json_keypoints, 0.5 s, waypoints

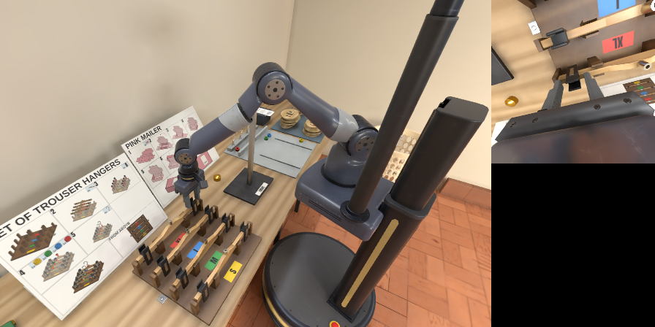R 410 458 100, 0 0 -100, -27 96 0, 43. Base. Camera -172 795 776, 55 -58 -60, -71 -70 4
{"arm": {"points": [410.1, 457.9, 220.4, 418.8, 427.6, 100.4, 401.9, 488.4, 100.4]}, "base": [0.0, 0.0, 0.000]}

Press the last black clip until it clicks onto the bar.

{"arm": {"points": [405.3, 475.7, 245.4, 420.9, 425.2, 125.6, 392.8, 526.2, 125.2]}}
